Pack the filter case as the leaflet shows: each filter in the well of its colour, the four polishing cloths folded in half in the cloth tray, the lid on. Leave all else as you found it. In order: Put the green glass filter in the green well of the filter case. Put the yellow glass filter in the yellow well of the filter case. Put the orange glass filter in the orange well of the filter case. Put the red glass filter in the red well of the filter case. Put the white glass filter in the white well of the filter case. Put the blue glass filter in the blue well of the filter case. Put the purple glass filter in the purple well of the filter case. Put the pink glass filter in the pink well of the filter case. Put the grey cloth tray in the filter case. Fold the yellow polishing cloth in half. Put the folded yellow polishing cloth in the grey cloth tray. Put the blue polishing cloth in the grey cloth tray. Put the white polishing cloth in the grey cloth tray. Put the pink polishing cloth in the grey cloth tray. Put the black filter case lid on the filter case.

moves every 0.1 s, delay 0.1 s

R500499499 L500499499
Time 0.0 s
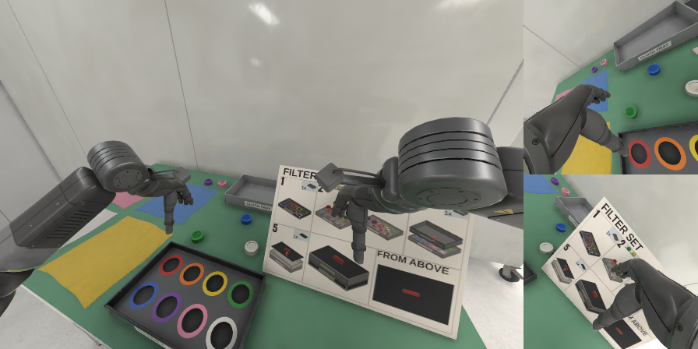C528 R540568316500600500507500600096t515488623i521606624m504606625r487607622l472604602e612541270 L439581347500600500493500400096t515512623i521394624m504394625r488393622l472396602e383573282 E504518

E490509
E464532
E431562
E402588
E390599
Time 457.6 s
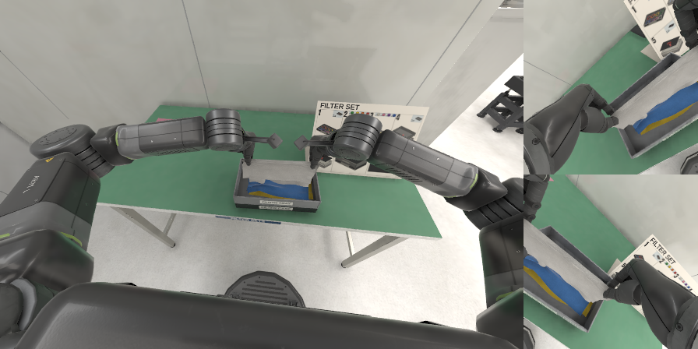C553 R538606343499600500495500600000t515542626i516556627m506545563r490543556l478542551e610573285 L486606346500600500482500402000t515460625i517446626m506455563r490457556l478458551e403565313 E506552

hold
Lt501480492i503521492m500499499
Lt501484494i503517494
L497500499t501486495i502514495
Lt499487496i499511496
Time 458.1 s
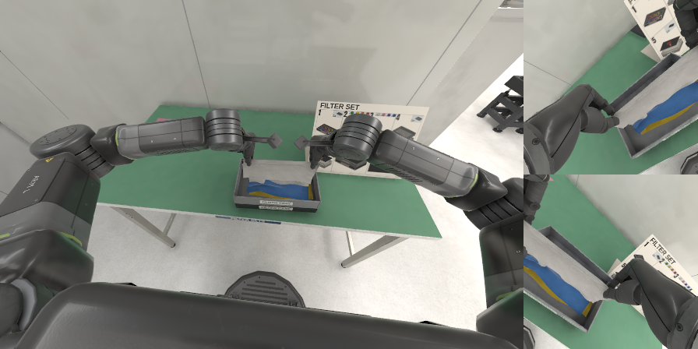C553 R538606343500600500495500600000t515542626i516556627m506545563r490543556l478542551e610573285 L486606346500600500482500402000t518462626i521448626m506454562r490457556l478458551e403565313 E506552

Lt498488497i497509497m500501501
L498499500t499489497i499508497m500501502r500501501l500500501
L497499500t500490497i501507498m500501503r500501502l500501502
Lm500501503r500501503
Lt499492497m500500503r500501503l501501502
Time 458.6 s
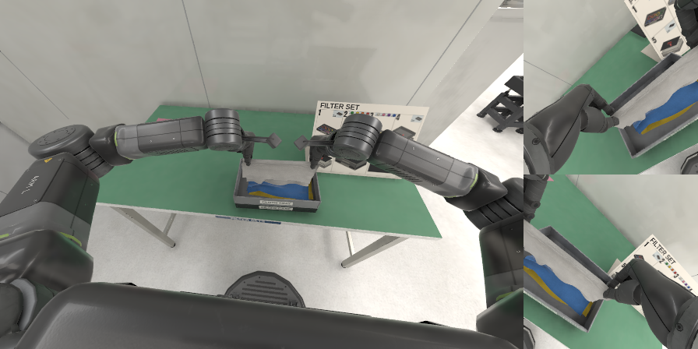C553 R538606343499600500495500600000t515542626i516556627m506545563r490543556l478542551e610573285 L486606346500600500482500402000t516461626i517447626m506456565r490458558l478459553e403565313 E506552

L498500499i501507498m500500503l501501502
Li500506498r500501502
Lm500500502
Ll500500501
Lt499491498r500500501
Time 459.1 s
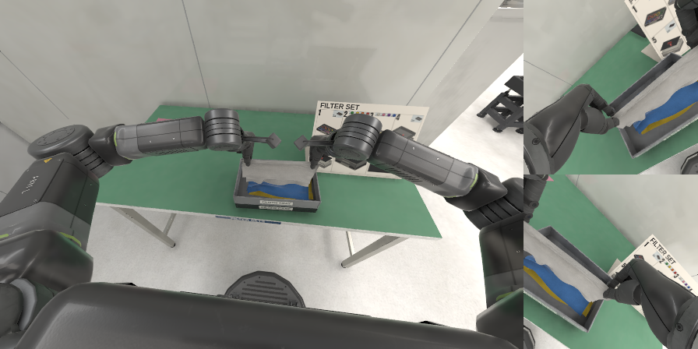C553 R538606343499600500495500600000t515542626i516556627m506545563r490543556l478542551e610573285 L486606346500600500482500402000t516463626i517448626m506456569r490459561l478460555e402565313 E506552

hold
R502501497 L498501497
R502503494 L498502494
R501505490 L498504489m500500501l501500501
R501506486 L498506486e496502498
R500508484500501499500 L498507485e496503498
R500509484 L499507484e498503499
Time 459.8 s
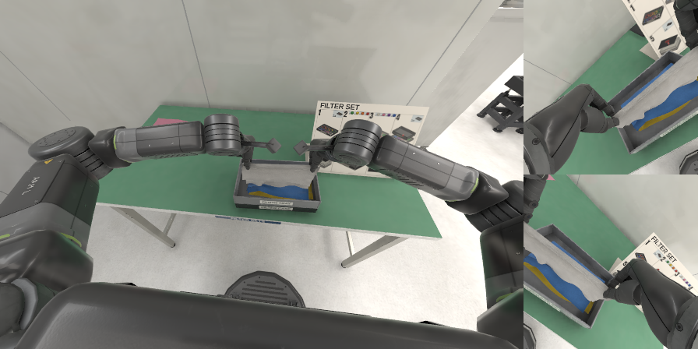C553 R537607340500600500495500600000t515542626i516556627m506545563r490543556l478542551e611574284 L486607344500600500482500402000t516462626i517448626m506456570r490459562l479460556e402566312 E506552

R500510486 L499508486e499504499
R500510489 L499508489500500500500
R500511492 L499509492
R501511495 L499510494
R501512497 L499510497
